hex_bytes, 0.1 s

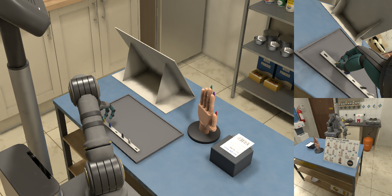R -191 1074 1303, 0 100 1, 76 0 65, 10, tips 18 34 104, 18 46 103, 4 68 106. Base. Camera 1111, 0 59 80, 100 0 0

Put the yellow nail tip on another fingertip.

8028027E4800800800FFF800800800800800800800800800800800800
